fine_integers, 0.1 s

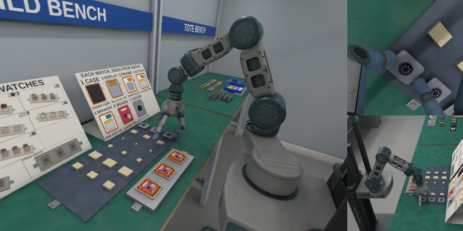R 473 -132 830, 1 10 -99, 100 -4 0, 43, tips 0 -31 157, 124 0 138, 0 31 158, -124 0 138. Base. Camera 161 519 1253, 38 -82 -42, -88 -46 9
47327,-13186,82981,-22104,-21286,-1163,4277,0,-3080,15739,12402,0,13815,0,3097,15752,-12401,0,13815,0,0,0

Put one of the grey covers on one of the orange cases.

47324,-13181,82987,-22101,-21288,-1165,3294,0,-2580,15739,12393,0,13838,0,2597,15752,-12383,0,13860,-3,3,0
